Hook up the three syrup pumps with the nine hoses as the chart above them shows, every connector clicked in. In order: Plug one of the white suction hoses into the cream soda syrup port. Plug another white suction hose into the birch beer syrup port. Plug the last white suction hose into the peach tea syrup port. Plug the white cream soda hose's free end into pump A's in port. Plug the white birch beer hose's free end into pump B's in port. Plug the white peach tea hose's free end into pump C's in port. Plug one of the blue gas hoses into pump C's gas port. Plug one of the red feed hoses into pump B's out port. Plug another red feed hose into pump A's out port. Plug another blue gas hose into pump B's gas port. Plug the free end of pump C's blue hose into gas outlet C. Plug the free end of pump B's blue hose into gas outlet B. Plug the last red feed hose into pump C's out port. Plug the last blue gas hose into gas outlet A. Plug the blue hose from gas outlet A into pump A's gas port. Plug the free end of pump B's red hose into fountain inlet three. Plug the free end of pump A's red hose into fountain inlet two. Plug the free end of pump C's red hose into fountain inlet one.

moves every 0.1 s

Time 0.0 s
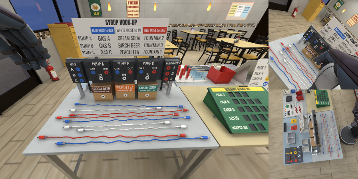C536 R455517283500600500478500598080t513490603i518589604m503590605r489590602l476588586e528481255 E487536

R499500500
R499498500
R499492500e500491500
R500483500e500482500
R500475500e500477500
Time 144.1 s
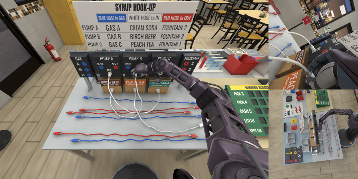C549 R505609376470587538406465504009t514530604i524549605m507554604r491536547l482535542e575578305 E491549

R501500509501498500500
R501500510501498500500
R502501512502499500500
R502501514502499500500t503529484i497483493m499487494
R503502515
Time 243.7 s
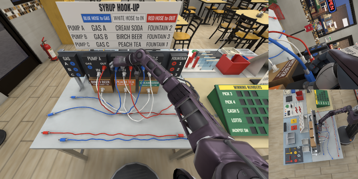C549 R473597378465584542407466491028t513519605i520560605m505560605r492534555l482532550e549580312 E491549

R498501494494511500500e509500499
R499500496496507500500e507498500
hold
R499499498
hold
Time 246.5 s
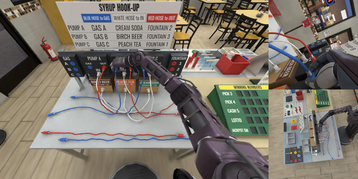C549 R474598376468586540406466499010t512528605i520549605m505553605r492534549l482533544e551580312 E491549

R500497502t504531484i497486494m499483491r500501499l500501499
R501498504499498500500t505533482i497485493m499481490
R502499506499498500500t505534481i497484492r500501499l500501499
R502499508499498500500m498480489r500501499
R502499510498498500500
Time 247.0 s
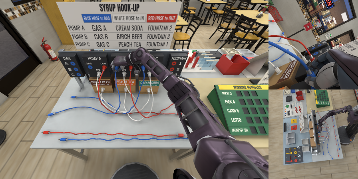C549 R474597378466587535406465495009t515530604i522549605m506553605r492535547l482535543e548578313 E491549

R502500511499498500500
R503500512500499500500t501532482
R503501512502500500500t502533481i495484493m500481491
R502502512504502500500
R502503511506503500500
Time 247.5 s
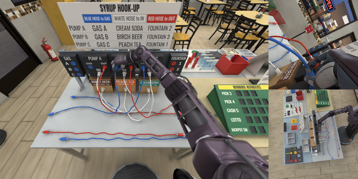C548 R474597380464587534407465491007t518531604i524551605m499551605r492536547l482535543e546576315 E491549

R502504511507503500500
R503505511506502500500
hold
R502503509500502500500
R501502505497503500500
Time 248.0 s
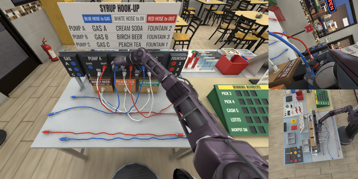C548 R474597380464585540407466489007t520532603i525552605m499551605r492536547l482535543e547578315 E491549

R501501501495504499500
R500501500
R500501499498503500500
hold
hold
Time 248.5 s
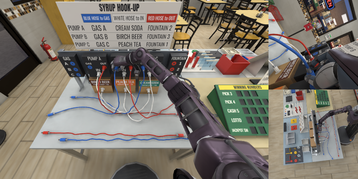C549 R474597378465586537406465493007t517532603i524551605m499552605r492536547l482535543e549578313 E491549

hold
Rt500517492i496492497m504489495
Rt500501500i500500501m500499500
Rt500498500i501502500m499502500
Rt500496500i501503500m498503500
Rt499489500i500509499m500510500r500500501l500500501
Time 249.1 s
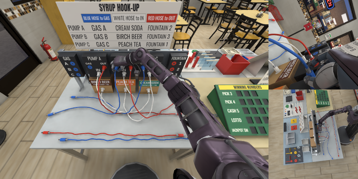C549 R474598378466586537406465494013t517529604i525554606m498555606r492536547l482535543e549579312 E491549

Rt497480500i498517499m501518499r500497503l500499504
R498499499t496485500i496513499m504512499r500498505l500499503
Rt497492500i496506500m505503500r500499503l501498503
Rr500500502l501499503
Rm503498500r500500502l501500503
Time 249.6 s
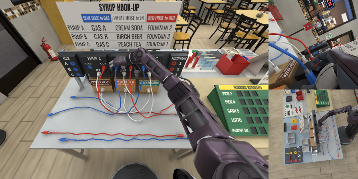C549 R474598378466586537406465494044t514511604i521568605m503568605r492534552l482533547e549578312 E491549

Ri499499500m502499500
Rt499500500r500500502l500500502
R502493496m501500500r500500502
R506483492l500500502
R508472485r500500501l500500501
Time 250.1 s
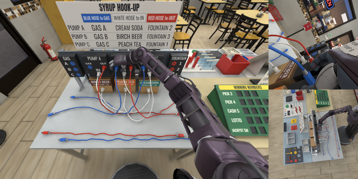C549 R475595376466586537406465495043t513511604i520567605m505567605r492534555l482533550e551578312 E491549

R508465478
R505468473e524488499
R502480471l500500499e522493497
R500492477e514500496
R499498487
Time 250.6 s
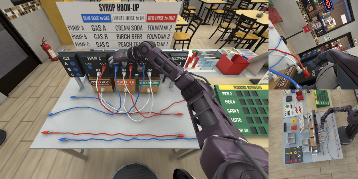C549 R478583365466586537406466495043t513511604i520567605m505567605r492533555l482533550e561575311 E491549

hold
hold
hold
R500500499491505504500t500505500i500495500m500495500
R502501498481510509500
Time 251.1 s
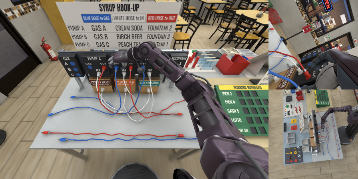C549 R478583364466587536406465495043t513511604i520567605m505567605r492533555l482533550e561575311 E491549

R503502499475513511500i500495500m500495500
R504502500474514511500t500502500i500499500m500499500
R503503502474515510500t501514497i500494499m500493498r500501499l500500499
R503503502475515509500t500504500i500498500m500498500r500501500l501500500
R503503502475515508500t501514497i499492499m500492498r500500499l500500499
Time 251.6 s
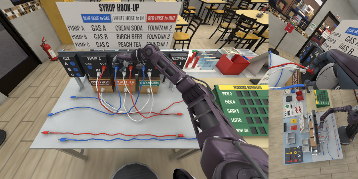C549 R480585364453588504419456539022t513524603i520559605m505558604r492534555l482533549e562578309 E491549

R503503502475516507500t499494502i500502501m500503501r500500501l500500501
R503503502475516507500m500503501
R503503502476516507500
R503503502476517506500t500497500
R503503501476518506500e507498499
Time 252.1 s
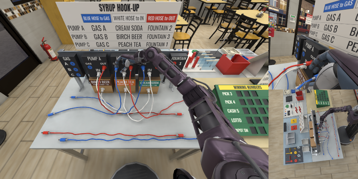C549 R481586365442580484438469572029t512518605i520561606m505560605r492534555l482533550e564580308 E491549

R503503500476518506500
R504503501476519505500
R503503501476519505500
R503503500477519505500
R503504500477519505500
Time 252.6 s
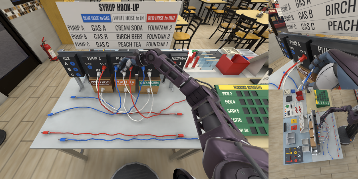C549 R483587365426563474470504595029t512518604i520561606m505560605r492534555l482533550e567579307 E491549

R502504500477520505500
R502504500477520506500
R502504499477520506500
R502504499477521505500
R502503499478521505500
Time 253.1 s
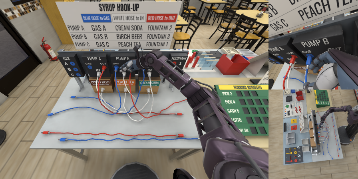C549 R484589366413545481502542591029t512518604i520561606m505560605r492534555l482533550e568581306 E491549

R502502499479521506500
R502503498479521506500
R501503498479521506500
R501503498479521506500
R501503498479522507500
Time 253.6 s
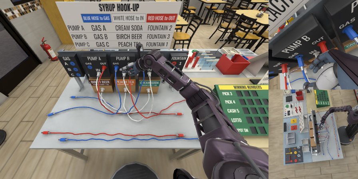C549 R485590367405532501525573564030t512518604i520561606m505560605r492534555l482533550e567582306 E491549

R500503498480522507500
R500503498480523507500e500496502
R500503498480523507500e502492503
R500503498480523508500
R498505498481522508500m499501500
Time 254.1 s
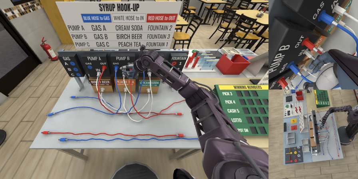C549 R486592367407524529531592523029t512518604i520561606m506560605r492534555l482533550e566581307 E491549

R495508502484519507500m499502500
R492510506488515506500
R494508505493509504500
Rm500501500
Rm501500500
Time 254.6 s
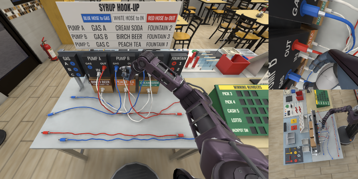C549 R484595370413523544526597499030t512518604i520560606m505562605r492534555l482533550e562584307 E491549

Rm501499500
hold
R495501501
R488503506
R482504510
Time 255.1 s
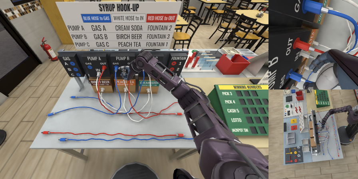C549 R482596371413523544526597499029t512518604i520560606m506561605r492534555l482533550e559584308 E491549

R480505512i501501499
R482505511
R486504508500499500500
R490502505
Ri499499501
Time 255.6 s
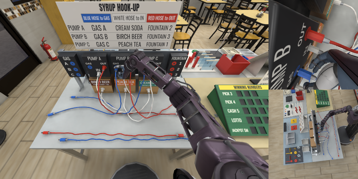C549 R475598376413523543526597499030t512518604i521561605m506561605r492534555l482533550e551583310 E491549

hold
hold
hold
Rt500504500i500494500m500495500
hold
Rt500504500i500494500m500495500
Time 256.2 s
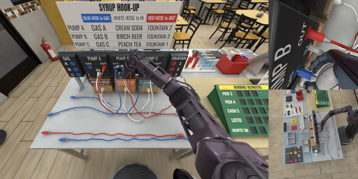C549 R474598376413523543526597499023t512521604i520556606m506557605r492534555l482533550e551583310 E491549

Rt500504500i500494500m500495500
Ri500494500m500495500
Rt500503500i500499499m500495500
Rt500504500i500500499m500495500
Rt500499500m500495500
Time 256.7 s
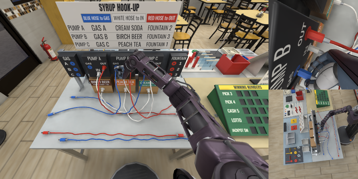C549 R474598376413523543526597499014t513525604i520553605m506550606r492534555l482533550e551583310 E491549

Rt500501500m500499500
Rt501507498i499496499m499497498r500500499l500500499
Rt501514496i499493498m499495497r500500497l501500498
Rt501511497i499494499
Rt501511496i499494498l501500498
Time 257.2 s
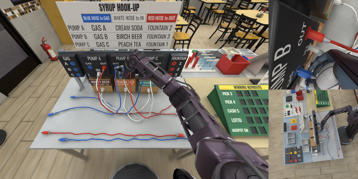C549 R474598376413523543526597499011t513527604i520552605m505549605r492534553l483533549e551583310 E491549

Rt501511497r500500498l500500498
R499499499r500500498l500500498
Rr500500498l500500498
hold
Ri499493498r500500498l500501498
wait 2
R499499501499501500500t501517494i499490497m500491496r499501499l500501499
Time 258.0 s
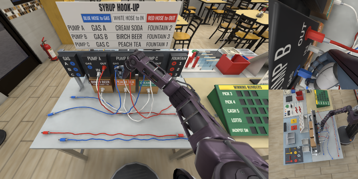C549 R474598376413523543526597499011t513527604i520552605m505549605r492534549l482534544e551583310 E491549

R499499503498502500500t502524490i498487495m500488494
R500498506498500500500t503526488i498486494m499487493r500501499l500501499
R501498508499499500500t504529486i498484493m499486492r500501499
R502498510499498500500t505531484i498483493m499484491r500501499
R502499511499498500500t506532482i497482492m499483490
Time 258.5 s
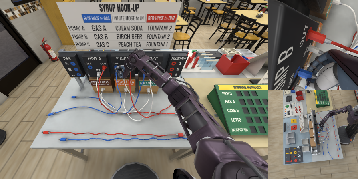C548 R475599377413525542526597496009t511528604i521551605m506549605r492535548l482535543e549582312 E491549

R501498514t506533482i496483493r500501499
R500499514
R499499514501503500500
R498499513502506500500
R498499513503507500500
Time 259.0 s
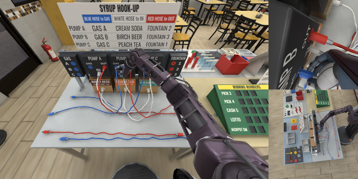C548 R475599379413526541527596495008t509529603i521551605m504549605r492536547l482535543e548581314 E491549

R498499514503507501500
R498499514502505501500
hold
R499498510501500500500e502494502
R499498505502498500500
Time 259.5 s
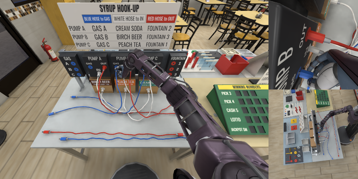C548 R474599379415526545526596494008t509529603i521551605m504550604r492536547l482535543e548581314 E491549

R499498503502498500500
R498498502
R498498502
hold
hold
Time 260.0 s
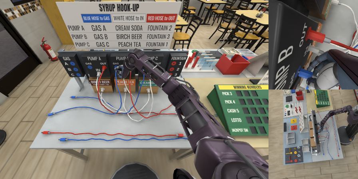C549 R474598377414526544526596495008t510529603i522551605m505549605r492536547l482535543e549581312 E491549

R498497501498502501500
R498496499496504501500
R498497501496503500500
R499498503
R500498506500499500500
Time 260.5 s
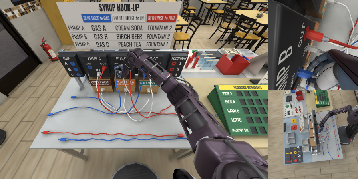C549 R474598377415528545526596489008t510529603i522551605m505550605r492536547l482535543e548580312 E491549

R501498508500498501500
R501498510499498501500
R501498512499498500500
R500498513
R500499514
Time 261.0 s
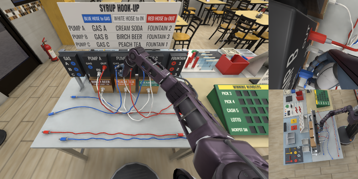C548 R475598379414529541526596488008t509529603i522551605m505550605r492536547l482535543e547579314 E491549

R499499514502503500500
R498499514502506500500
R498499511503507500500
R498499511503507501500
R499499512502505501500
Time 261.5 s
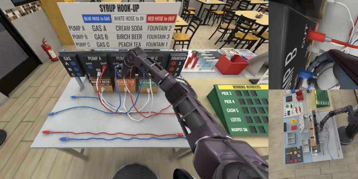C548 R474598380417529547526596488008t509530603i522551605m504550605r492536547l482535543e546579314 E491549

R499499512
R499499508501499500500
R499499503501497500500
R499499501501497500500
R499498500
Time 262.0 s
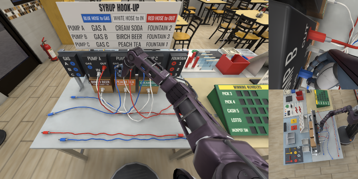C549 R474598378416529546526596488008t510529603i522551605m505550605r492536547l482535543e547579313 E491549

R498498500
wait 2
Rt503517493i497491497m500491496
Rt499500500i500499500m500499500
Rt500498500i500502500m500502500
Rt500496500i500504500m500504500
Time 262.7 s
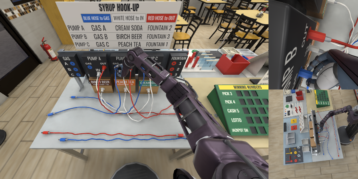C549 R474598378416528546526596488013t510527603i522554605m505552605r492536547l482535543e547579312 E491549

Rt501490500i500510500m500510500r500500501l500500501
R499499500501500500500t501484501i500517500m500518500r500500503l500500503
Rt501487501i498512500m500517500r500499503l500499503
Rt501493501i498504500m500507500r500498505l501497503
Rm500499500r500498504l501498503
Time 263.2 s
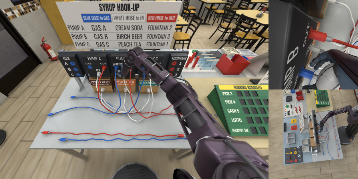C549 R474597378416528546526596489045t512512604i521569605m505570605r492535551l482534546e547579312 E491549

Rr500500503l500499503
Rt501500500r500500502
Rr500500502
R505497496l500500501
R516494491e520498498
